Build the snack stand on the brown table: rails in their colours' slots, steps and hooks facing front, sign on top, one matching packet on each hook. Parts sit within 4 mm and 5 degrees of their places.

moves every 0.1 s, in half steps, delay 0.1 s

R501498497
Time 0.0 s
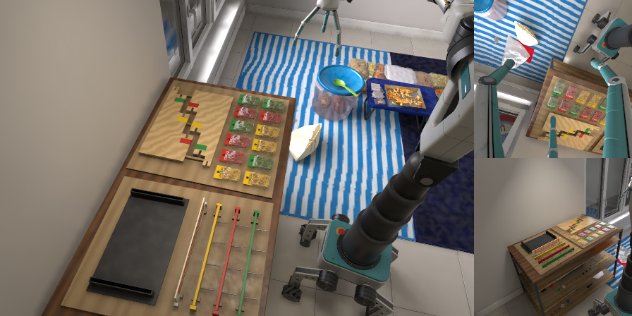C552 R585679539500600500463500407175t500404700i583548700m417548700e673618543

B500499502
B499498508
B498495517
B498492527
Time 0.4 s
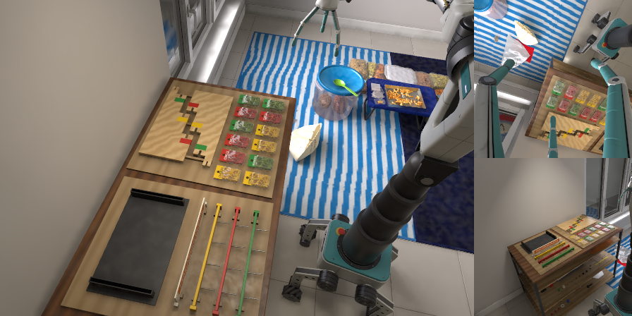C552 R584679538500600500465500406175t500404700i583548700m417548700e672618543

B497489535
B497487543
B496484551
B496482559
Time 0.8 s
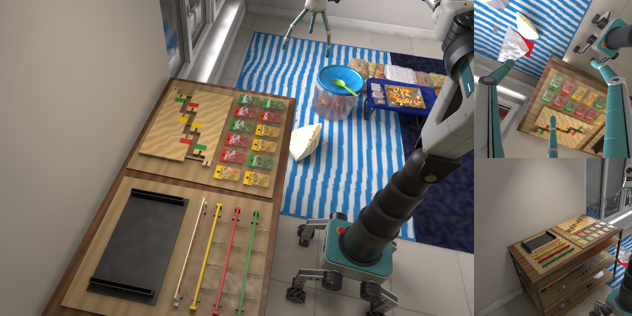C552 R572679535500600500475500403175t500404700i583548700m417548700e661618548

B495481565
B495479571
B494477576
B494476580
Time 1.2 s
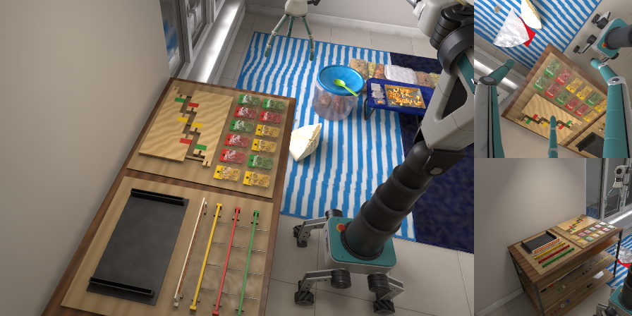C552 R552679524500600500493500400175t500404700i583548700m417548700e638618554

B494475583
R503496497 B494474585
B494473587
B493472588
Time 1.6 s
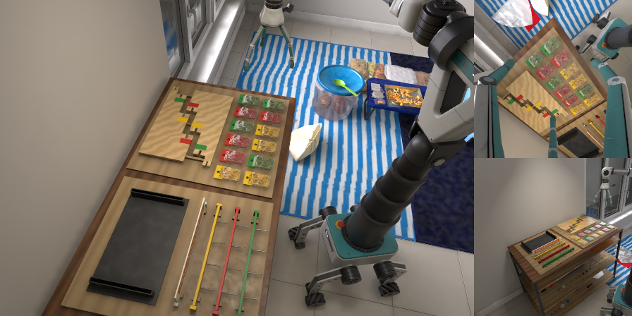C552 R530679505501600500517500402175t500404700i583548700m417548700e608618556

B494473588
B494474586
B494475584
B494476581
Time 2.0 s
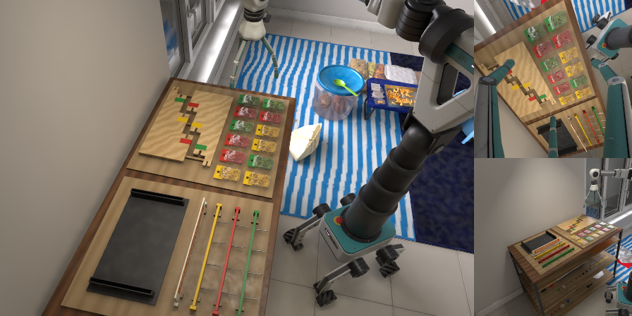C552 R514679484500600500541500409175t500404700i583548700m417548700e578618552

B495478577
B496479571
B496480566
B495482559
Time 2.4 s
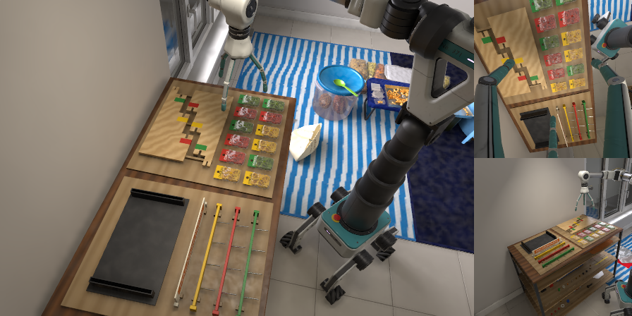C552 R504679460500600500559500420175t500404700i583548700m417548700e551618540

B496484552
R504498501 B496487545
B497489537
B497492528
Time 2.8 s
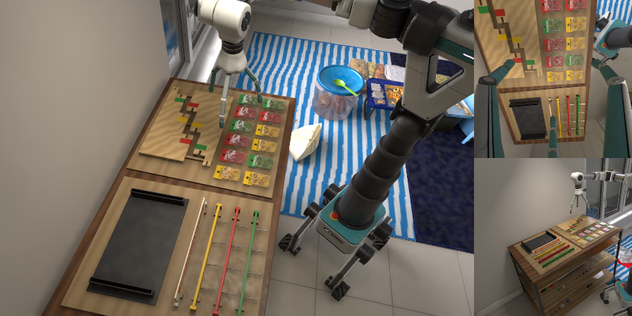C552 R500679444500600500570500429175t500404700i583548700m417548700e534618529

B499494519
B499497510
hold
hold
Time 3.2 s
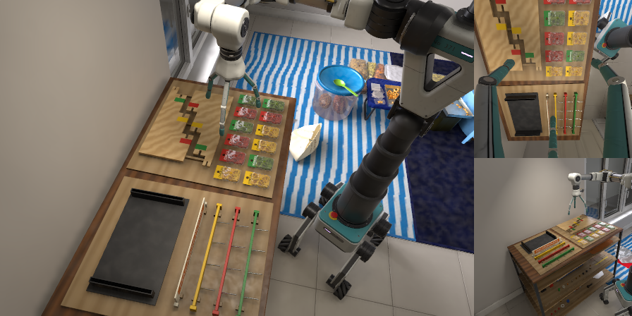C552 R499679438500600500574500432175t500404700i583548700m417548700e528618523

hold
hold
hold
hold
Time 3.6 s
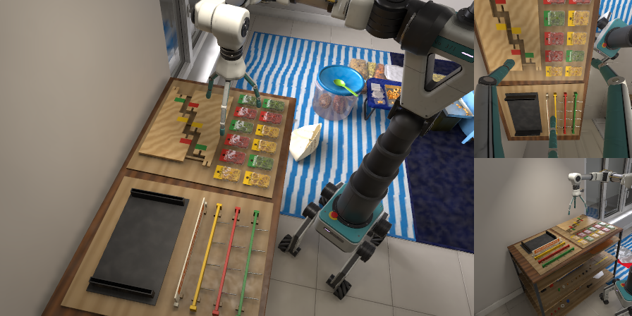C552 R500679438500600500574500432175t500404700i583548700m417548700e528618523

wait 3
R507500496497498499500
R511504490495494497500
R521508481489490493500
R528512470484486490500
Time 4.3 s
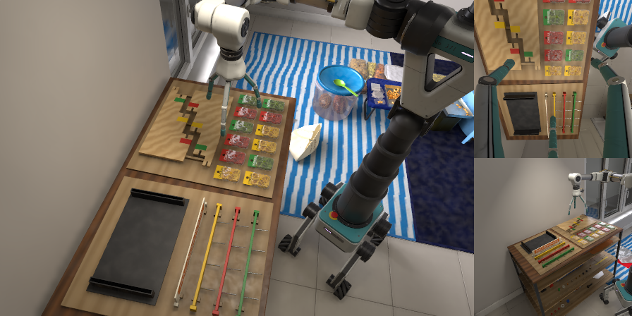C552 R500679438501600499575498433175t500404700i583548700m417548700e528618524

R538514461477482488500
R545514450472478486500
R552514441465474484500
R558510431458472482500
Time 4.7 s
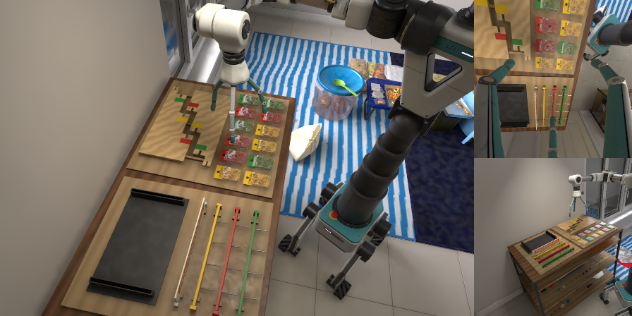C552 R506681431508599488580486442175t500404700i583548700m417548700e529619525

R561506423451474480500
R561498417445476480500
R558488412441480481500
R548478409436484483500
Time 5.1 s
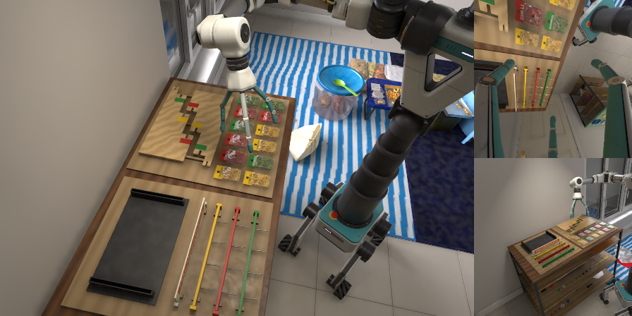C552 R516682417522591466585465460175t500404700i583548700m417548700e530620527

R534468409432492486500
R513462412432502491500
R489460420431514495500
R461462431434526498500
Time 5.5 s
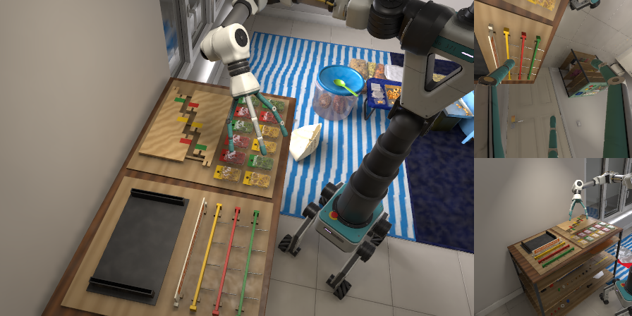C552 R521676401531572438583448480175t500404700i583548700m417548700e532622530

R430470447440538503500
R402472469451552499500
R389464488460562486500
R384452506468568466500
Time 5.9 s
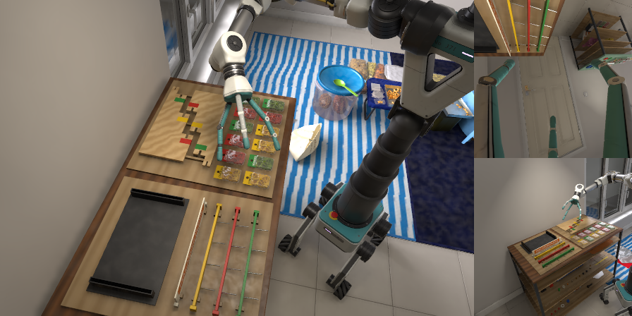C552 R510669391516548414579441482175t500404700i583548700m417548700e535622535

R385448522471570450500
R384454537475572441500
R382472551479572435500
R385496567485572433500
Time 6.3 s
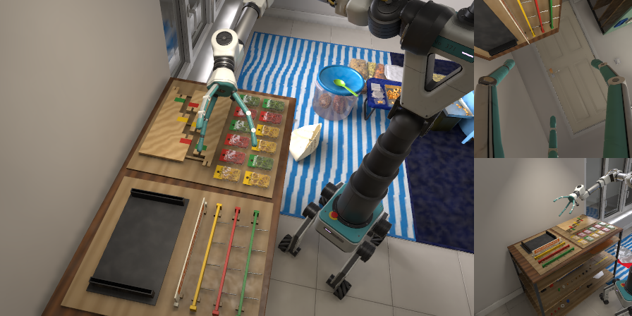C552 R490661393493534406551420467175t500404700i583548700m417548700e539619539

R391520579489572432500
R401542591494572430500
R421562599498568429500
R440580606502566428500
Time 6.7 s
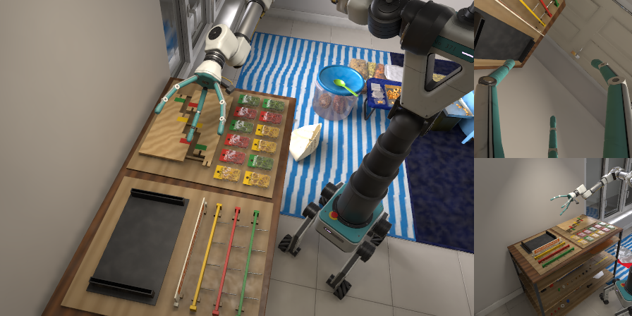C552 R470664406470536412504408461175t500404700i583548700m417548700e542615543

R461592607504562429500e516484516
R479602612509558432500e515486514
R488606619516552438500e514486512
R489610634525546448500e512488511
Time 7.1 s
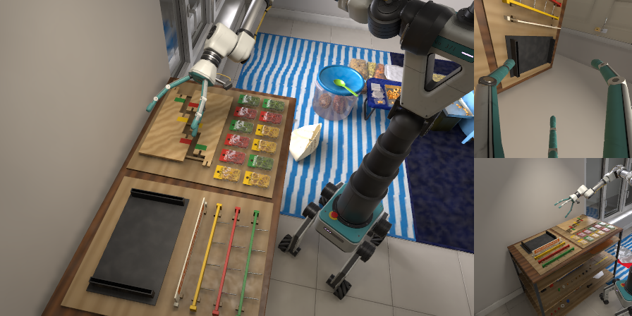C552 R462679423459551425458416466175t500404700i583548700m417548700e546612547

R487606647533540458500e511488509
R488592657536534463500e515496514
R501574659536532461500e518498515
R518554652533530458500e518498515
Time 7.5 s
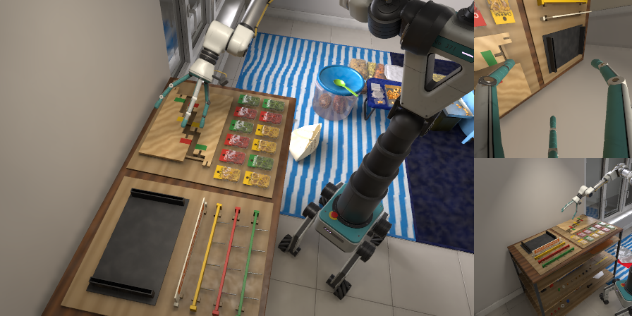C552 R459697448459572444432435466175t500404700i583548700m417548700e549609550

R534540638528526457500e520498517
R549530619522522457500e520500517
R557522599516518459500e517502513
R562516581512514460500e514506512
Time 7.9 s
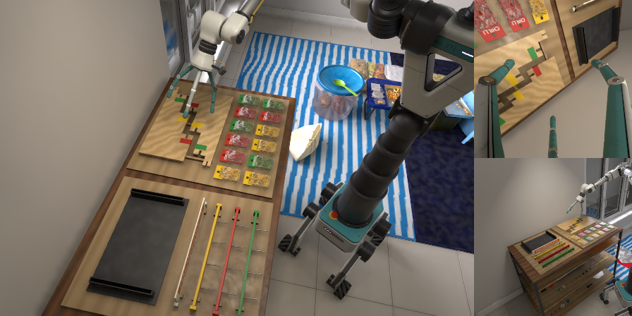C552 R464705470471587460415457469175t500404700i583548700m417548700e553608553

R561510564510510465500e509508508
R556506549507506470500e509510508
R550504537505504475500
R541502529502502480500
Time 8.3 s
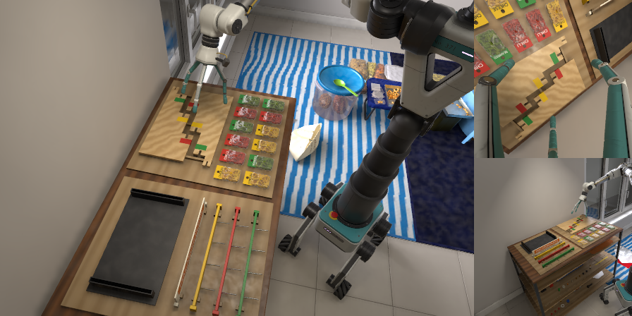C552 R474707481485593466407475472175t500404700i583548700m417548700e557608556

R529500518501502485500
R518498511
hold
R506498500
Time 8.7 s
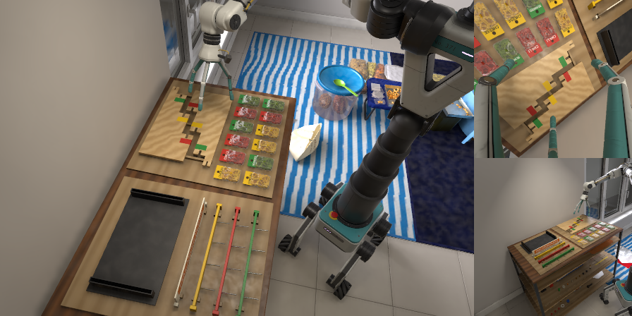C552 R479707484492594467405483473175t500404700i583548700m417548700e558608557

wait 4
R506498498
hold
hold
hold
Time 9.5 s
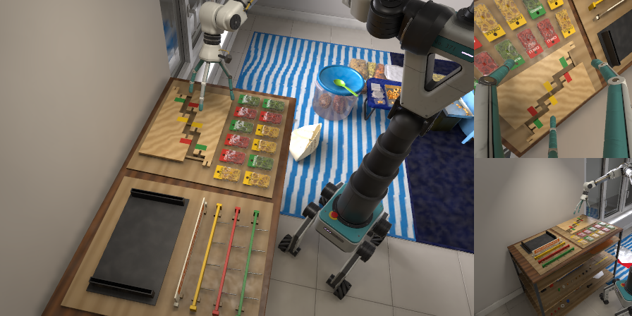C552 R479707484493594467405483473175t500404700i583548700m417548700e558608557

hold
R490502503t500505500i496498500m504498500
R475506506
R445514513t500505500i496498500m504498500
R418522518t500509502i488493503m512493503
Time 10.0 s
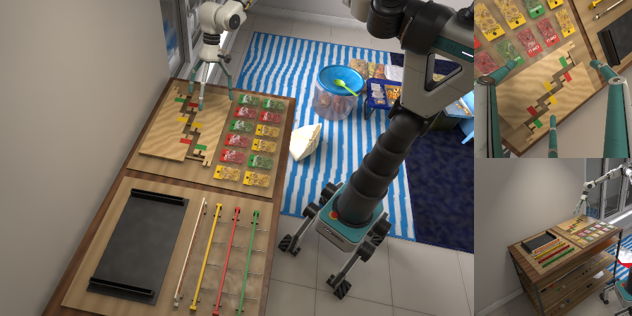C552 R478708484493594467405483473171t500408700i580546700m420546700e557608556

R396528523t500501500i499499500m501499500
R382532525
R378534527
R381538528
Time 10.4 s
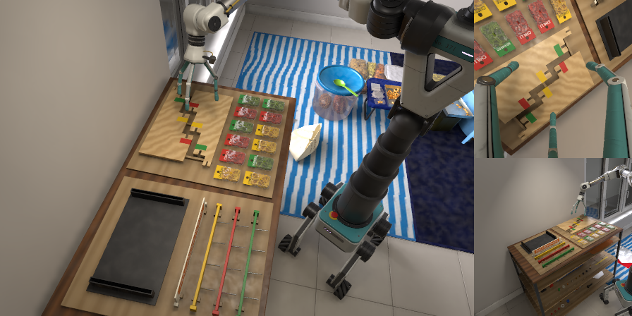C552 R463712487493594466405483473163t500411700i576544700m424544700e548613549

R392550524t500499500
R408562521
R432576516
R454582513
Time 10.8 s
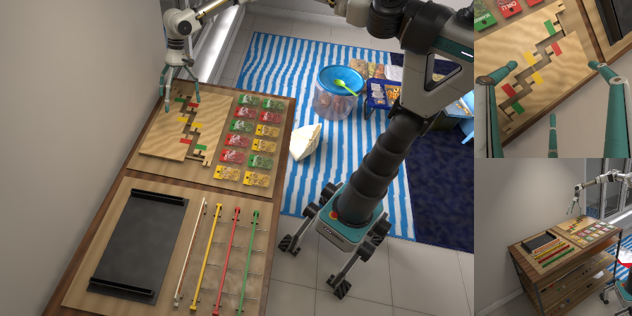C552 R445719491493594466405484473167t500409700i578545700m422545700e536620536

R475574508
R491558505
R499536503e481520462
hold
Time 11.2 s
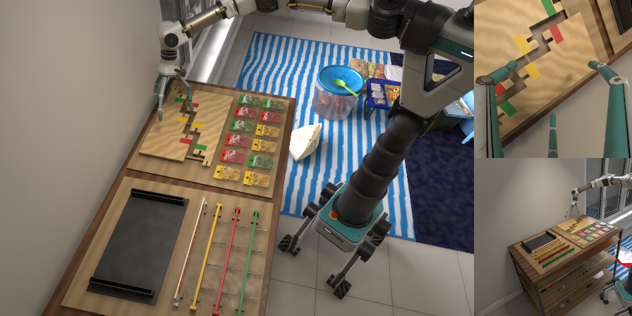C552 R439731492493594466405483473167t500409700i578545700m422545700e530627526

hold
R504498499
hold
hold
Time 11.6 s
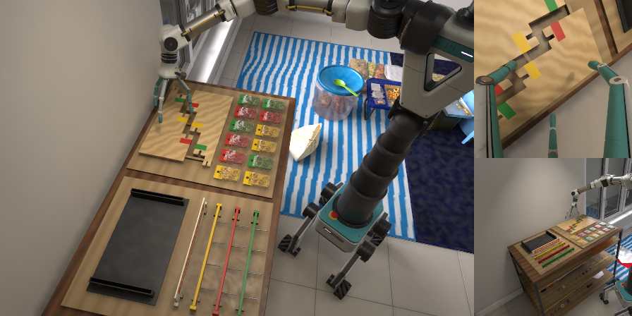C552 R438734492493594467405483473167t500409700i578545700m422545700e529628524

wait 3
R506496500
hold
hold
R504496501
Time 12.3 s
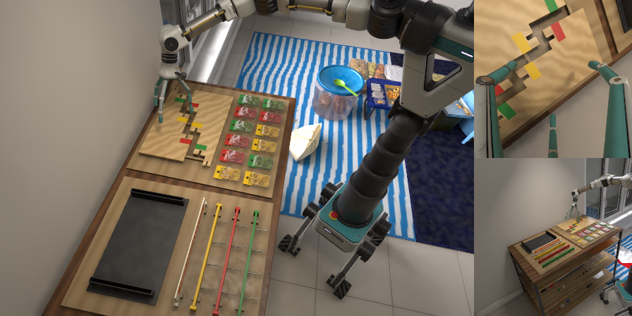C552 R439734492493594467405483473167t500409700i578545700m422545700e529627525

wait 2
R504508499
R506522498
R506538498
R506548498
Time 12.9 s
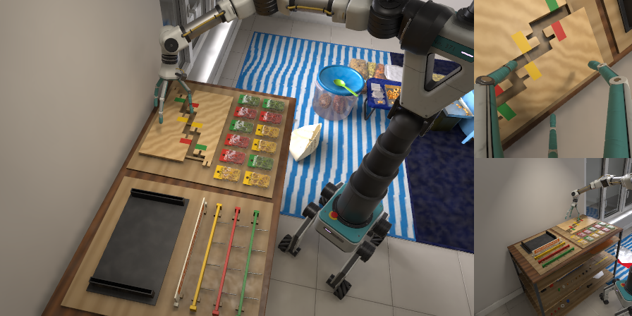C552 R439735493493594467405483473167t500409700i578545700m422545700e529628524

R506546498
R506538500
R504524499
hold
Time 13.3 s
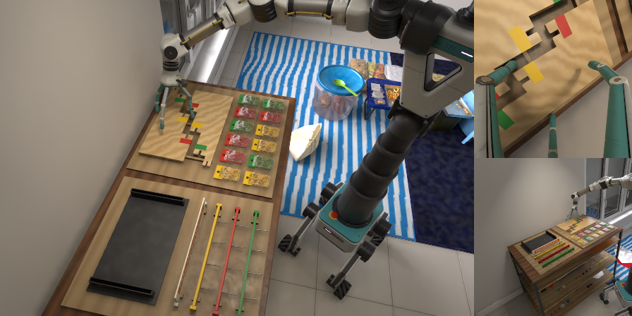C552 R439743492493594467405483473167t500409700i578545700m422545700e528632520

R504502499
Rt500502500i498499500m502499500
Rt500508500i493496500m507496500
Rt500511500i490495500m510495500
Rt500511500i491495500m509495500
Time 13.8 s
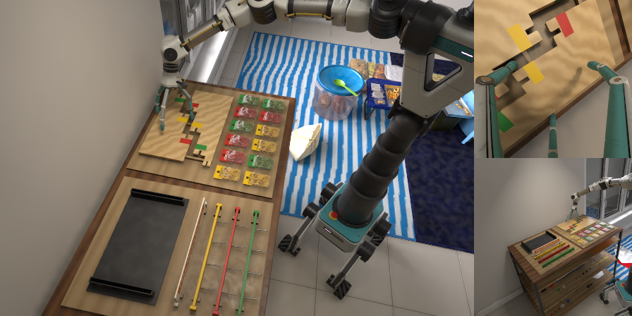C552 R439744492493594467405483473160t500413700i575543700m425543700e528633519

Rt500501500i499499500m501499500
Rt500504501i495497501m506495502
Rt500508502i490494502m512491503
Rt500510502i488493502m514490503
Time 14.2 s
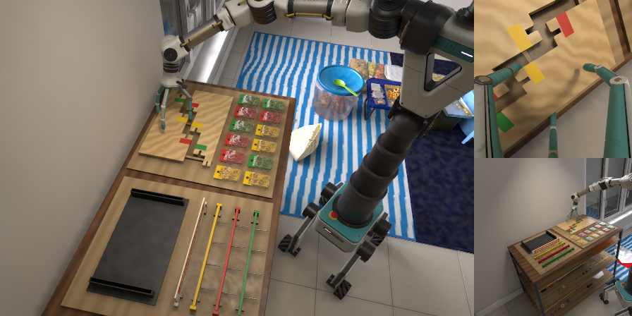C552 R439744492493594467405483473147t500419700i568539700m430541700e528633519

Rt500513501i489494501m515489502
Rt500513501m514488501
Ri496498500m514486501
Rm512484501
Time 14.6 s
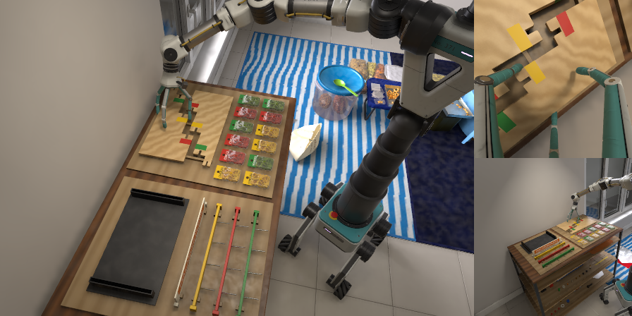C552 R439744492493594467405483473133t500422700i553531702m434543700e528633519

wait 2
R504482499
R503468495
R503446491m512483502
R502432487
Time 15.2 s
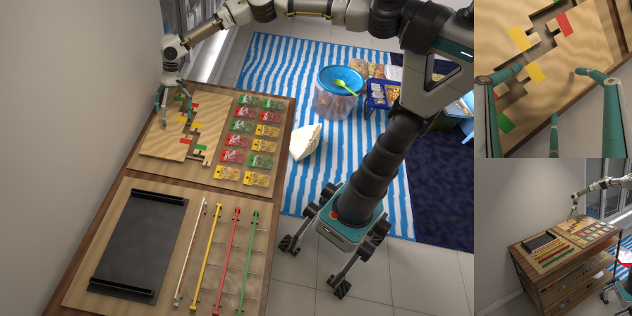C552 R439742492493594467405483473132t500422700i552530702m434542700e528632520

R500416481
R498406473
R497400465
R496396455
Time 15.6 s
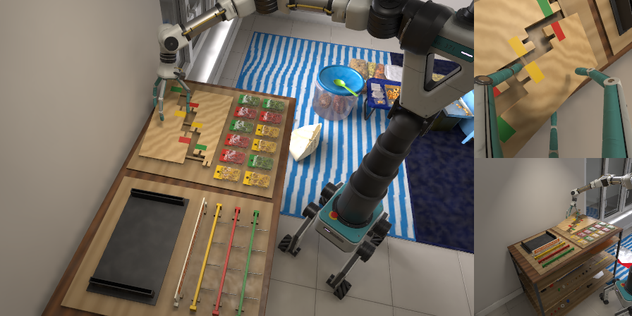C552 R438729489493594467405483473132t500421700i552530702m433541700e530627525

R494396447
R490396438
R488402430
R487408422e479488462
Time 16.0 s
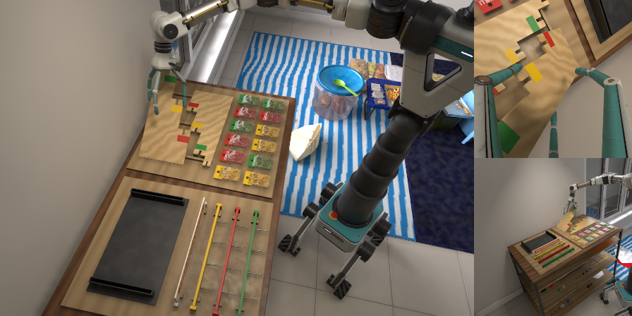C552 R436714481493594467405483473133t500421700i552530702m433541700e530623527

R486418418e476488453
R485424414
R486426416
R487424422m512483502
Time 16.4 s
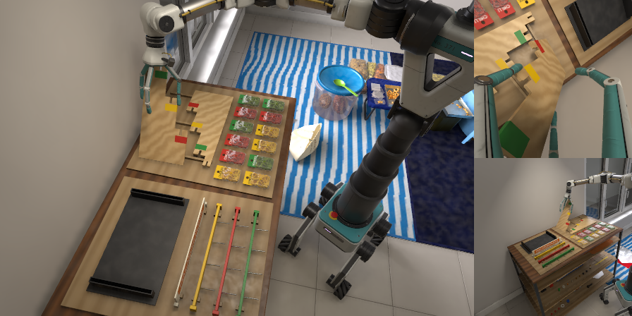C552 R433701468493594467405483473133t500421699i552530702m433542700e528621523

R492412437
R499398456
R512388484501506502500
R530386509504512501500
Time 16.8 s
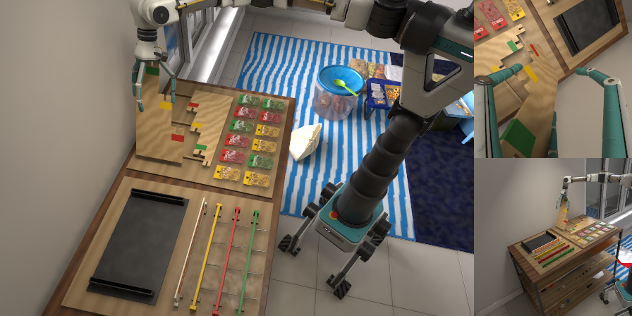C552 R431688458493594467405483473133t500421699i552530702m431541699e525619517

R557404540510520499500
R583430568513528496500
R599452586515534495500
R607466596517538494500
